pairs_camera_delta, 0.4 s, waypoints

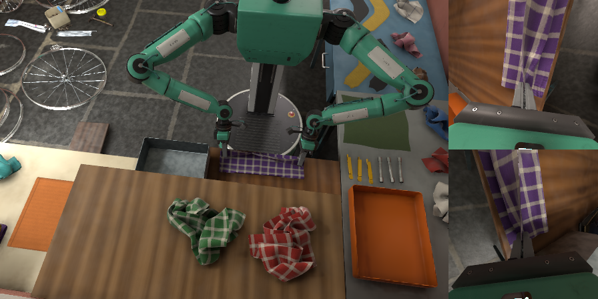R 3 19 1412, 3 89 46, -13 46 -88, 2. L 337 57 1387, -17 86 47, 11 -46 88, 2. Base. Camera 1277, -1 -47 -88

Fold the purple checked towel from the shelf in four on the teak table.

R: position x=+2 y=-3 z=+4 rotation rx=-0.1 ry=+0.0 rz=+0.0 grip=-2 | L: position x=+0 y=-2 z=+5 rotation rx=-0.6 ry=-0.2 rz=+0.1 grip=-1 | base forward=+1 left=+0 turn_left=+0.0
